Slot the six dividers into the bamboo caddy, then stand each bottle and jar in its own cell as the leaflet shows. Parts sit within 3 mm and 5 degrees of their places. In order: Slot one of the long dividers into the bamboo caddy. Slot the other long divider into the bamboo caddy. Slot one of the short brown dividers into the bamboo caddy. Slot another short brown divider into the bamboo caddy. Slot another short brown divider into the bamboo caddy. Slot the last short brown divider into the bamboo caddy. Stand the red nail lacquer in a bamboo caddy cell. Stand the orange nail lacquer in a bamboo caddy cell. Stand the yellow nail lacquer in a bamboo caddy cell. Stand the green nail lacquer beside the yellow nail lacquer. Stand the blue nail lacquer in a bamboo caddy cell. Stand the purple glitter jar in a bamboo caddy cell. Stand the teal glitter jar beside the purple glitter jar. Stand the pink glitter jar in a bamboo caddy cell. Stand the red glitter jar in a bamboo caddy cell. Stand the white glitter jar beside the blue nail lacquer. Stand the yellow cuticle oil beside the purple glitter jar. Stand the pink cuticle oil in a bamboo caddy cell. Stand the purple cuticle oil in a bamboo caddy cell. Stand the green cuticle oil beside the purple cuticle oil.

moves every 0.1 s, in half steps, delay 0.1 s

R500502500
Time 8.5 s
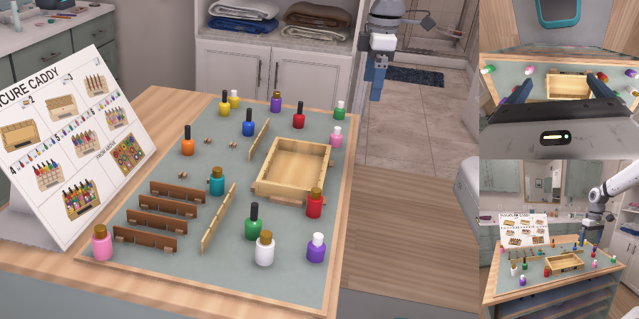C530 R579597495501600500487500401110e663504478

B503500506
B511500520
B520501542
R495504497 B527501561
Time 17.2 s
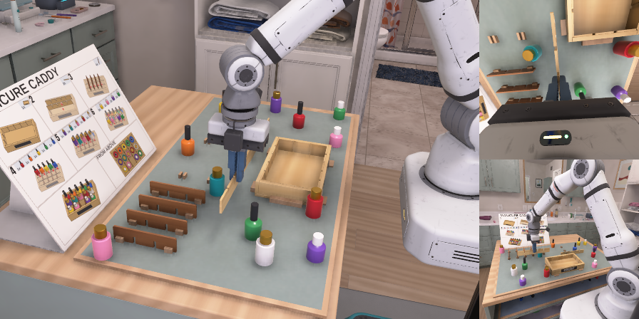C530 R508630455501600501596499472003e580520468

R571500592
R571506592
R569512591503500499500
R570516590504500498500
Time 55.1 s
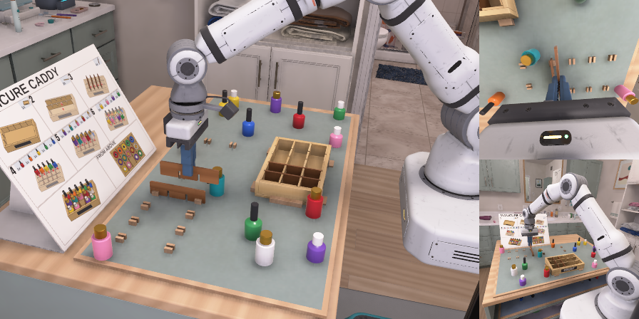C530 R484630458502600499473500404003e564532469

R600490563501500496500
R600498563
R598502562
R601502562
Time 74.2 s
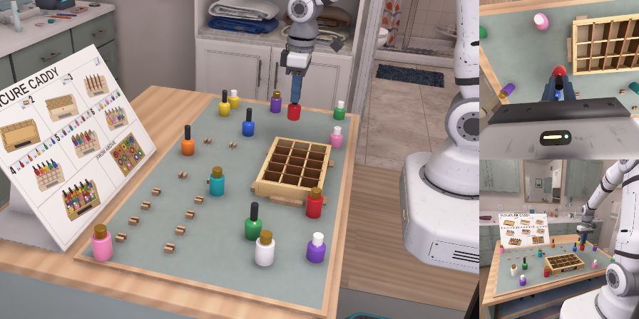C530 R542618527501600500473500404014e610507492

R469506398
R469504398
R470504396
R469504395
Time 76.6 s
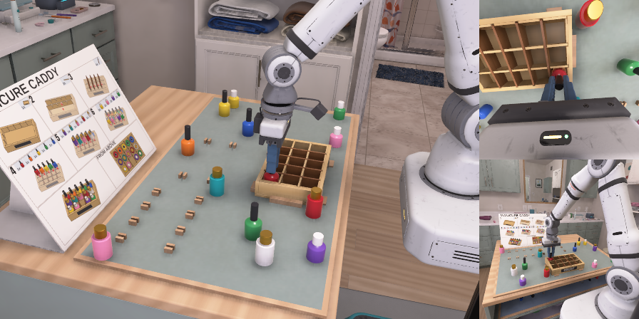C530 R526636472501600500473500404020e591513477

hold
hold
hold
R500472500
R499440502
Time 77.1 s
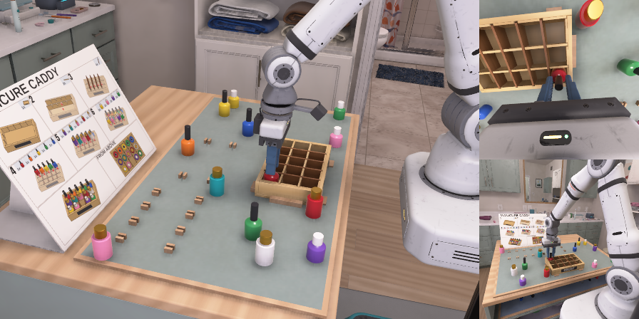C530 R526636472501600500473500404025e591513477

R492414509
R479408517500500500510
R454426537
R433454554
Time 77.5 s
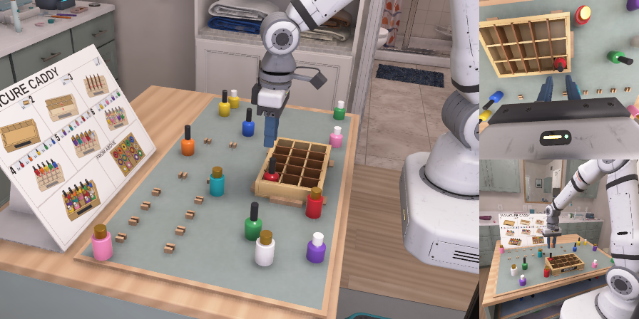C530 R523618475501600500473500404030e600510478

R417484567
R413504570
R413516570
R413522570
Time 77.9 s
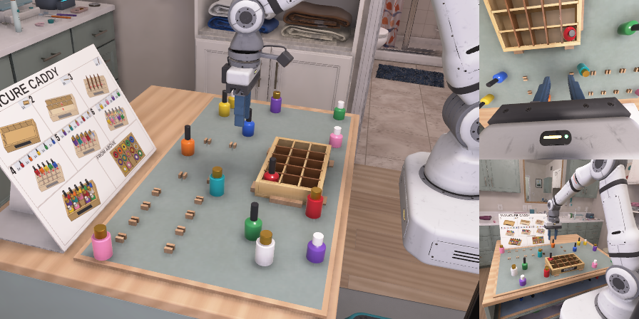C530 R506615488501600500473500404035e590514482

R414528568
R414530568
R417532567
R419534564
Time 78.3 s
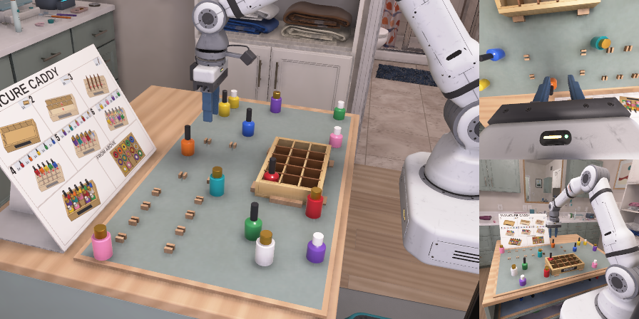C530 R488620503502600499474500404035e574524488

R433538554
R452536540
R475524520
hold
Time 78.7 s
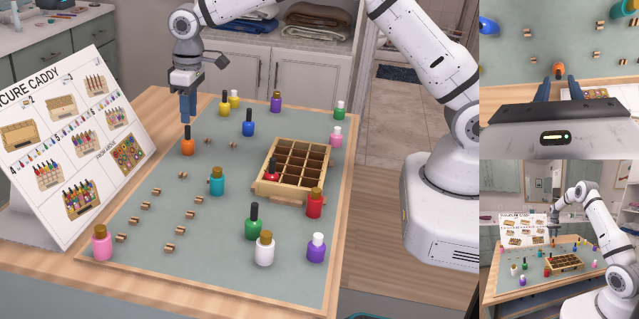C530 R476627513502600499473500404035e561536495

hold
hold
R502522501
R502540501
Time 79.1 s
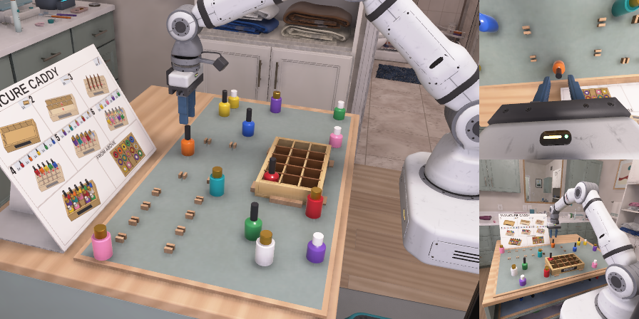C530 R476627513501600500473500404035e560537495

R503548499
R500542500500500500489
R501534498
R500524500
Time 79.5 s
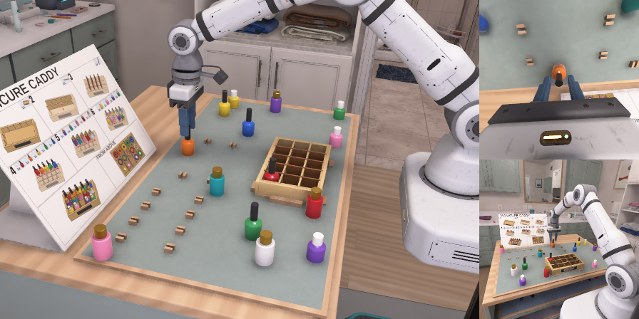C530 R476636513501600500473500404031e558539495

R500512500
hold
hold
R500502500500500500476
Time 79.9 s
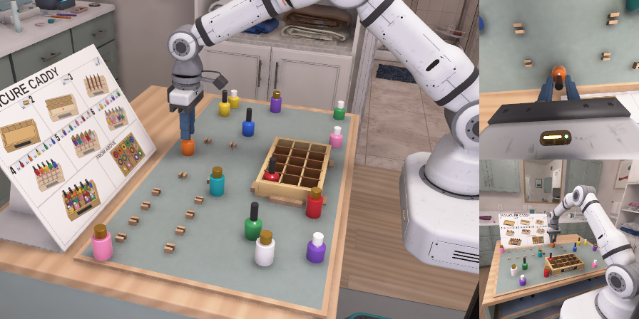C530 R476638513501600500474500404024e557540496

hold
hold
hold
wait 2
R504470498
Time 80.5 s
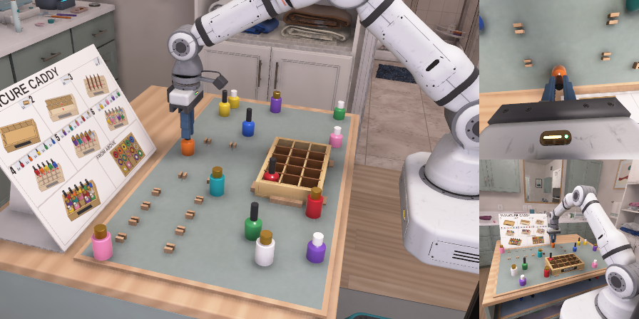C530 R476638513501600500474500404014e557540496

R512440493
R534420482
R557424468
R577440455
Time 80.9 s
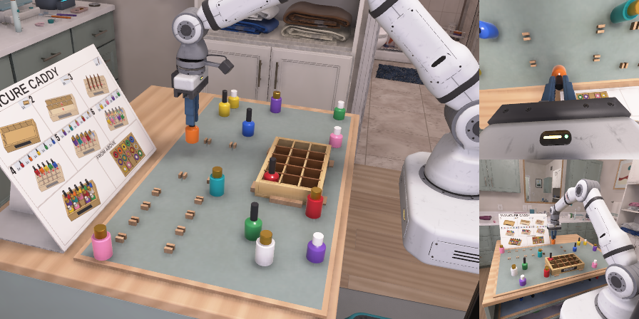C530 R480626511501600500473500404014e562534494

R590464447
R597484444
R599494445
R600500444
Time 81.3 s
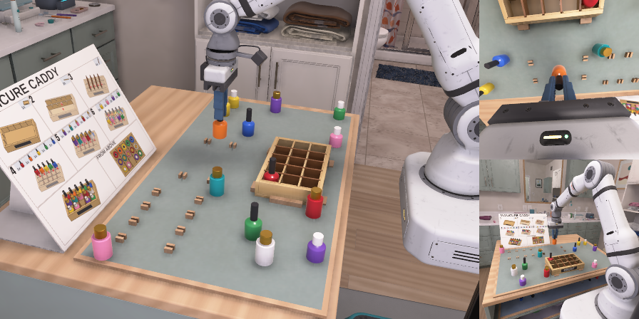C530 R498619500501600500474500404014e578520488

R601504442
R600508444
R596512446
R576518457
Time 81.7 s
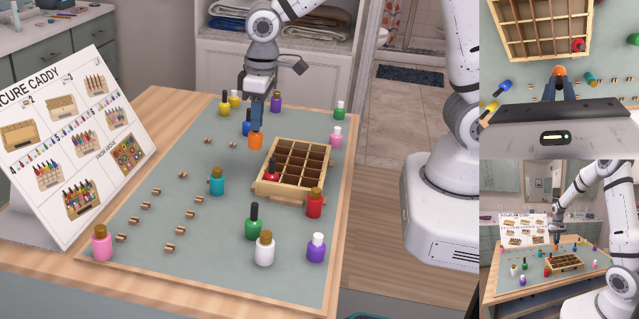C530 R519620488501600500473500404014e595511483

R554522469
R527518484
hold
hold
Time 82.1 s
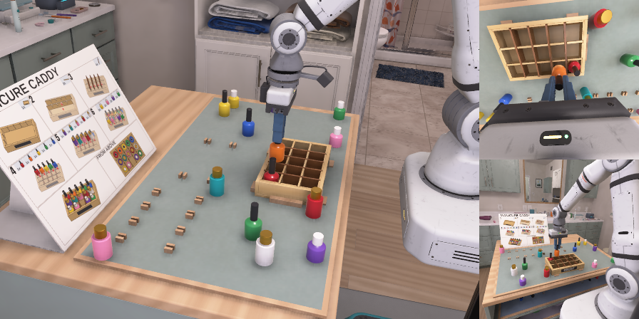C530 R529623482501600500474500404014e602509480

hold
R500524500
R500546500
R500556500
R500550500
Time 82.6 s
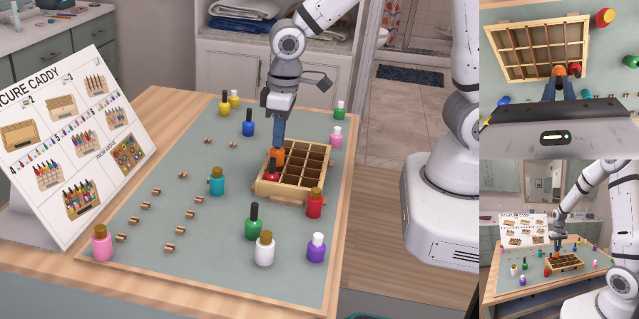C530 R529627483501600500474500404014e600510480

R500538500
R500528500
R500518500
R500512500500500500511
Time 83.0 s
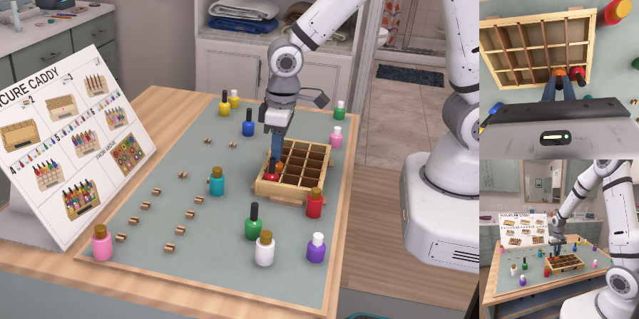C530 R529635483501600500474500404014e594512481

R500506500
hold
hold
hold
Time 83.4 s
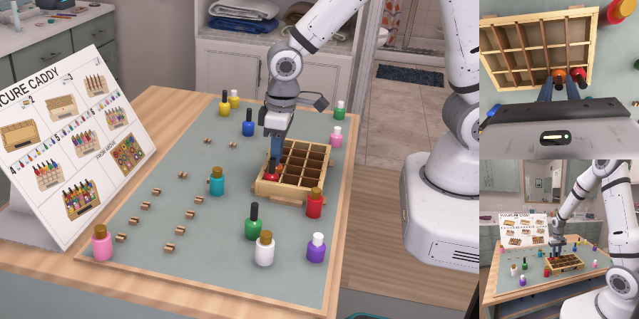C530 R529636483501600500474500404025e593512481

hold
R500472500
R499440502
R498414511
R493408524500500500510
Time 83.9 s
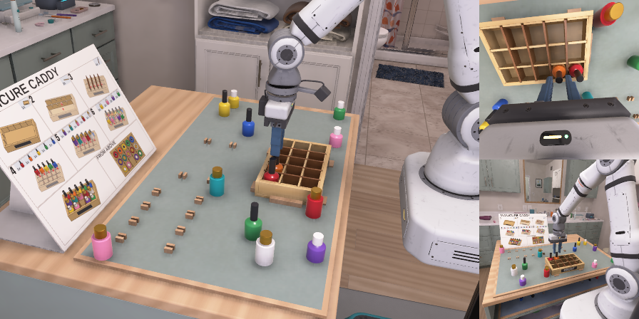C530 R529628483501600500474500404025e597510481

R482422553
R473444578
R466470595
R464488601
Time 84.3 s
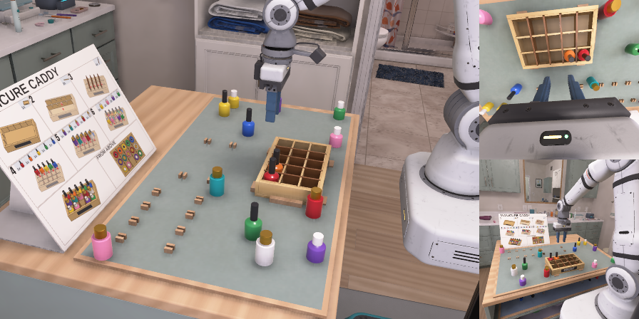C530 R524613495501600499473500404035e604508483

R465502604
R464508606
R464512606
R464514606
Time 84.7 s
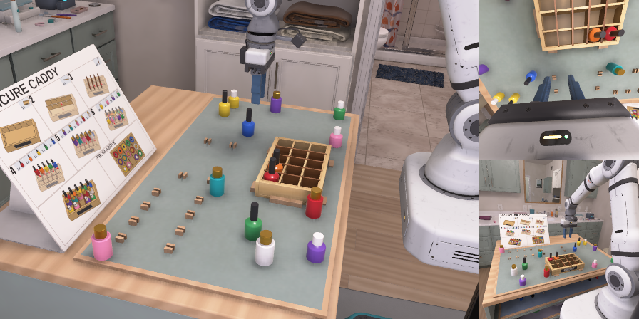C530 R517613516501600499474499404035e596511490

R465516604
R462516604
R463514603
R465514604
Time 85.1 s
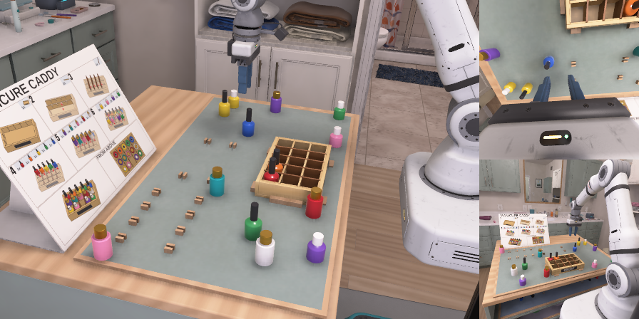C530 R510615538501600499474499404035e587518501

R465518604
R465522604
R464528601
R466532595
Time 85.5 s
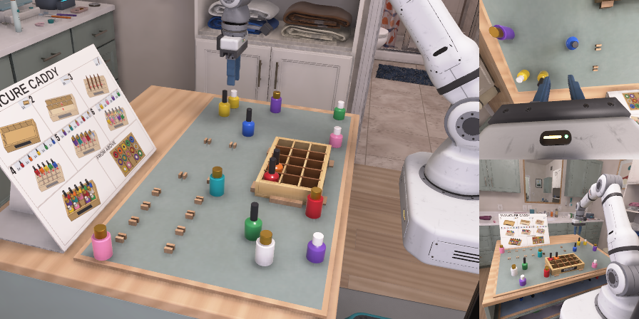C530 R502619560501600499474499404035e577528513

R475540574
R484544549
R492530523
hold
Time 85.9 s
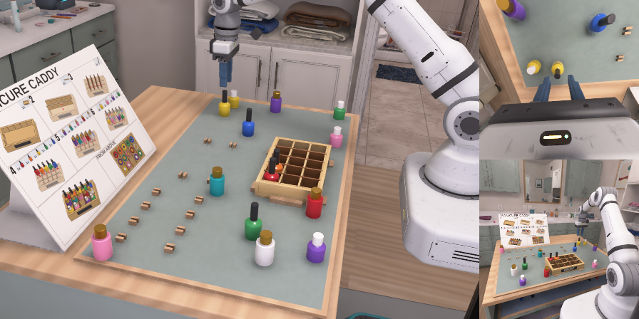C530 R498627573501600499473499404035e570539523

hold
hold
hold
hold
R502522501
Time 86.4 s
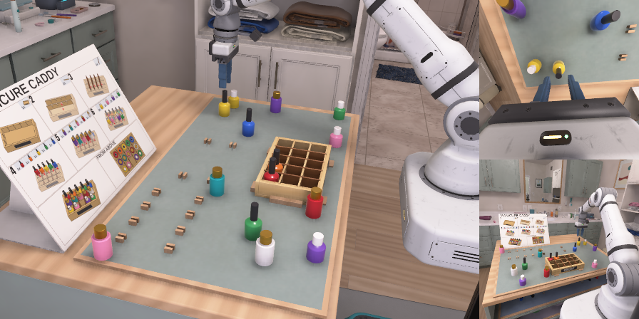C530 R497627574501600499474500404035e570540523

R502540501
R502550501
R500544500500500500489
R500534500
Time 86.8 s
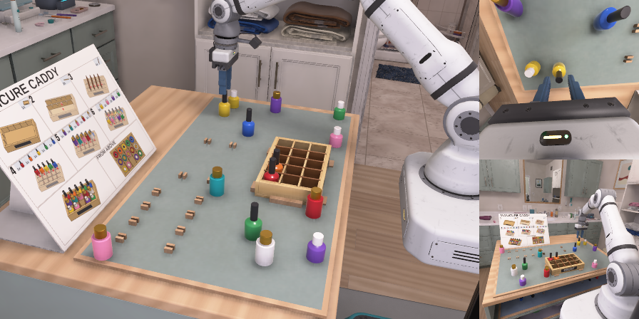C530 R498633574501600499474500404035e568542524

R500522500
R500512500
hold
hold
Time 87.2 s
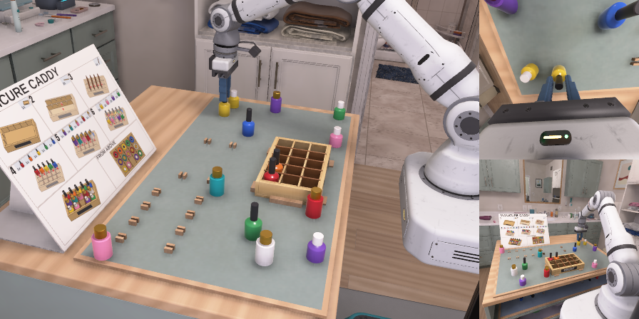C530 R498638574501600499474500404024e567544525

R500502500500500500476
hold
hold
hold
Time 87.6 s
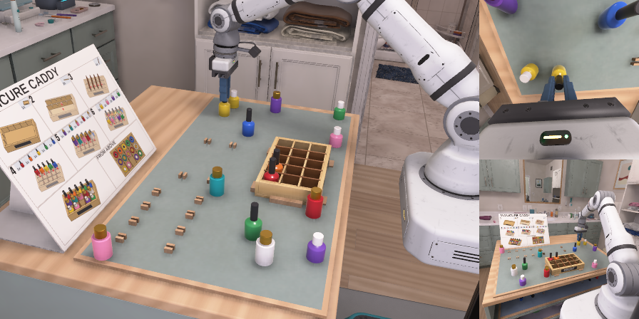C530 R498638574501600499474500404015e567544525

hold
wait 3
R501472498
R502440497
R508414484
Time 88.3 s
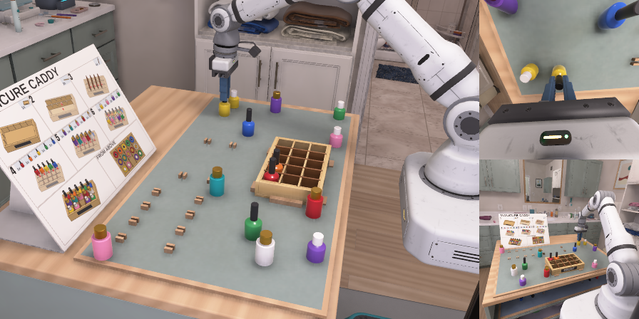C530 R498637574501600499474500404014e568543525

R516412465
R526426438
R535448418500500500500
R541472405
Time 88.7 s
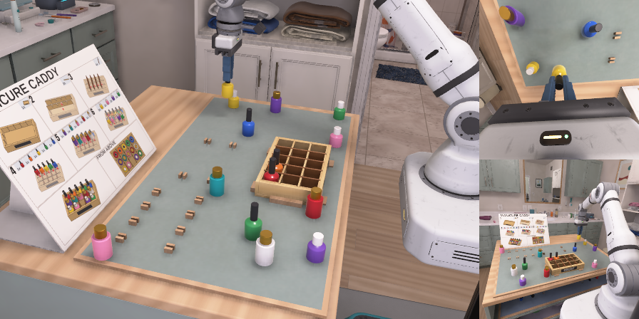C530 R500619567501600500473500404014e574533518

R542488401
R544500397
R544504397
R544506397
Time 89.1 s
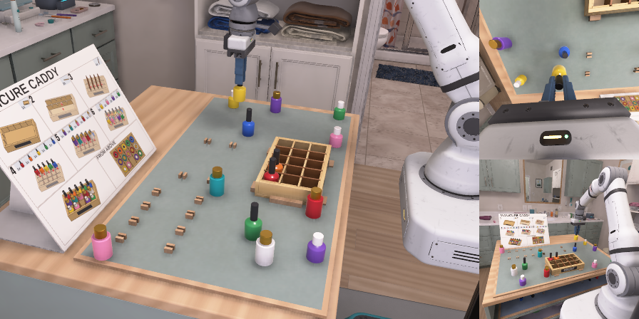C530 R509616547501600500474500404014e584521506

R543508399
R543510399
R543510399
R543510399
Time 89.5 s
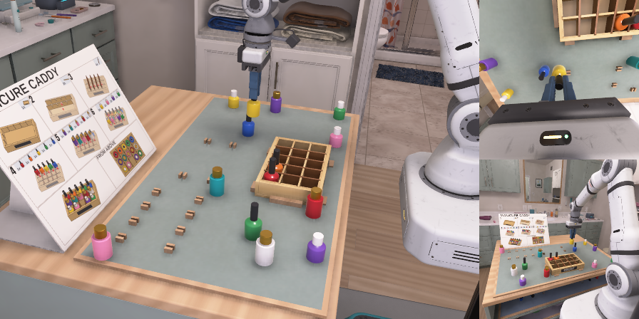C530 R518617526501600500474500404014e593513495

R543512399
R542514401
R541518405
R534522424
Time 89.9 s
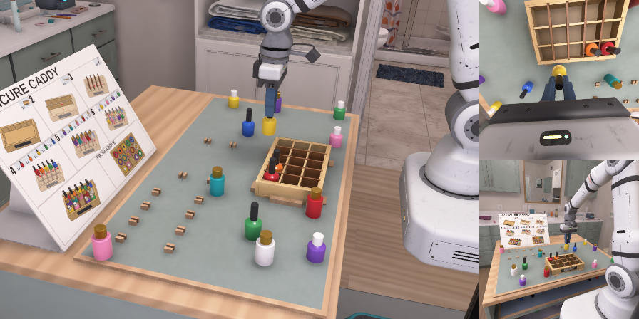C530 R526619505501600500474501404014e601509487

R523524448
R510516473
hold
hold
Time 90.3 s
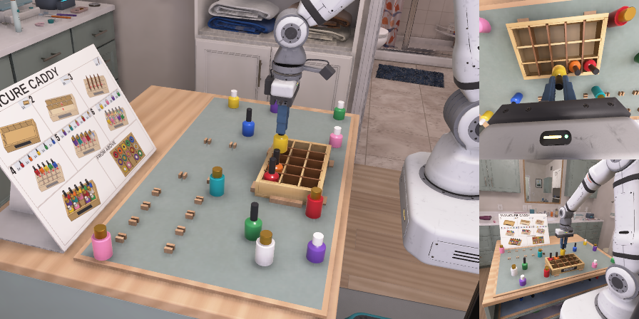C530 R532623493501600500474500404014e604508483

R500502500
R500506500
R500524500
R499544502
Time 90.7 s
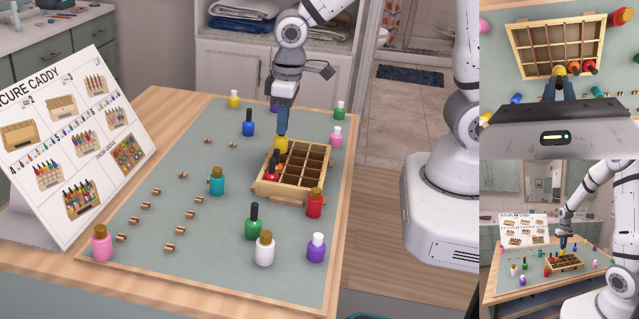C530 R532623492501600500474500404014e604508483

R499554502
R500550500
R501538498
R500528500
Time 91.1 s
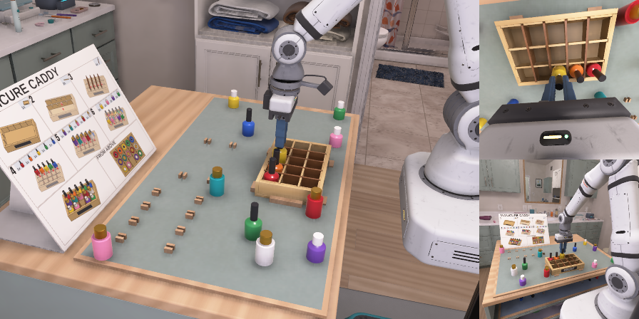C530 R532632493501600500474500404014e598510484

R500518500
R500510500500500500511
R500506500
R500504500
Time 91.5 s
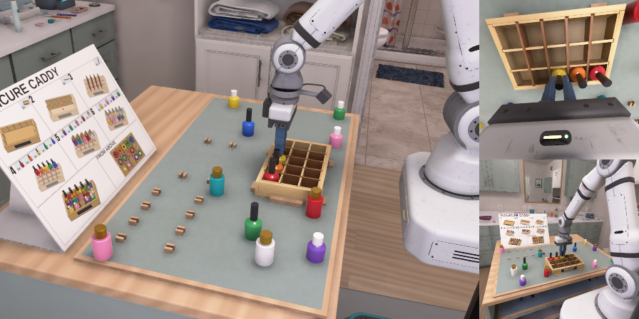C530 R532636493501600500474500404014e595511484

hold
hold
hold
R500472500
R501442498
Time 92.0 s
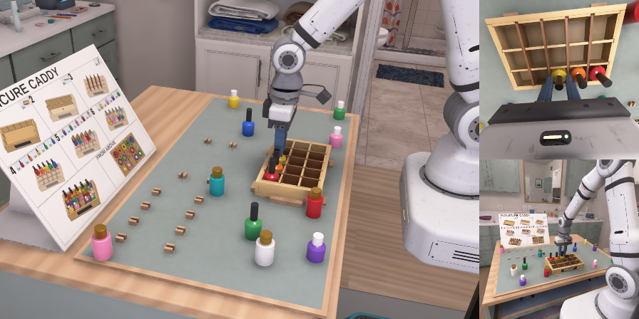C530 R532636493501600500474500404025e595511484

R499414490
R495410475500500500510
R485426447
R476452420
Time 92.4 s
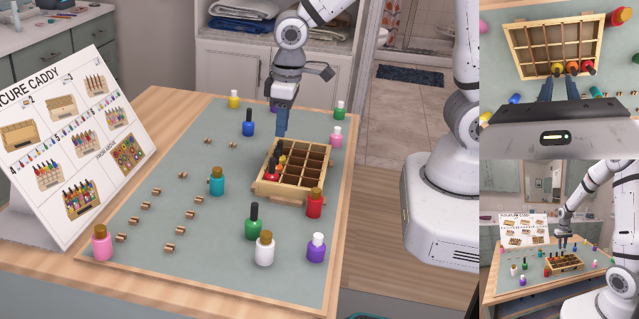C530 R531621490501600500473500404025e605508482

R471480402
R470502396
R471516395
R471522395
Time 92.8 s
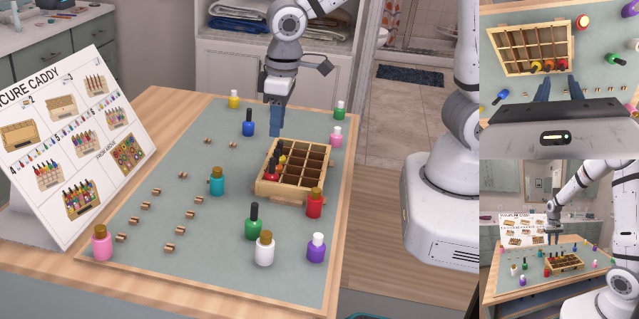C530 R526614472501600501474501404035e604508477

R471528395
R472530397
R472534397
R472536400
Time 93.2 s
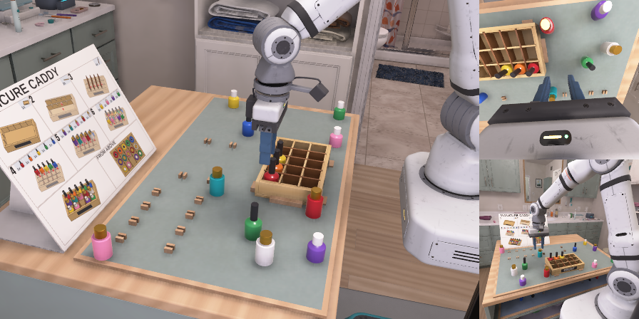C530 R520619451501600501474501404035e596512470

R477538418
R483536443
R493524471
R497510491
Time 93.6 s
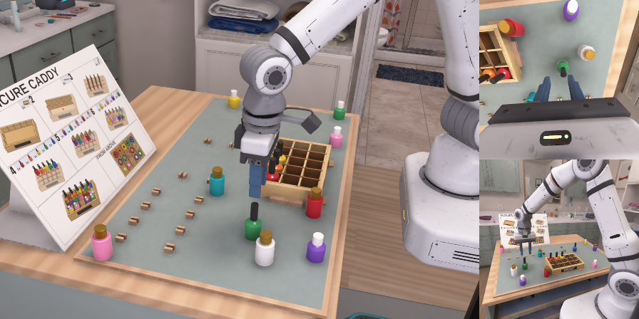C530 R515626434501600501474501404035e587517461

hold
hold
hold
hold
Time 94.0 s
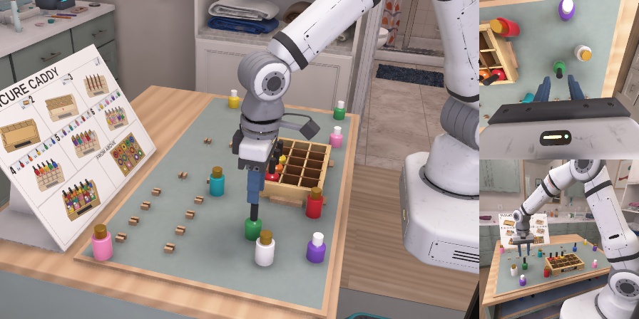C530 R514627432501600501474501404035e586517461

R500522500
R500542500
R501552498
R500546500500500500489
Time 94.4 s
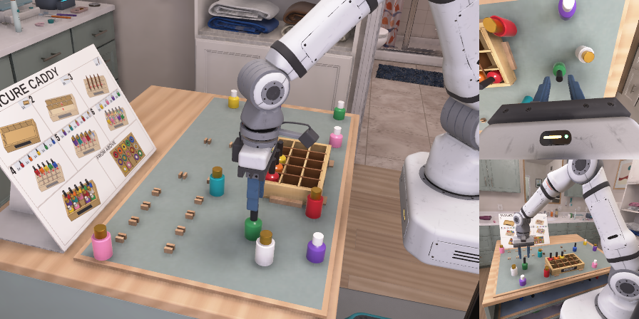C530 R514632432501600500474501404035e584519460

R500534500
R500522500
R500512500
hold
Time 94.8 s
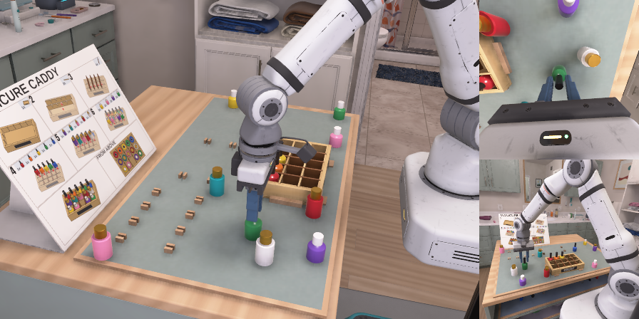C530 R514638432501600500474501404024e581521459

hold
R500502500500500500476
hold
hold
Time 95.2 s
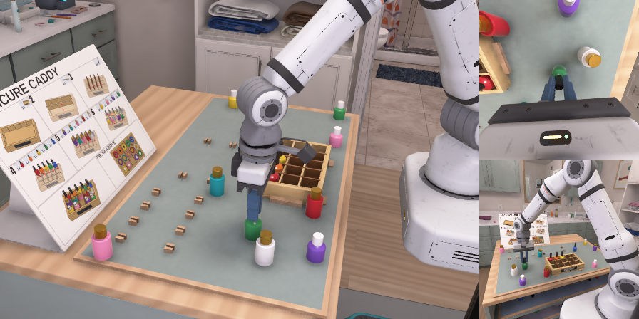C530 R514638432501600500474501404014e581521459

hold
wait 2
R500474500
R502442501
R503414507
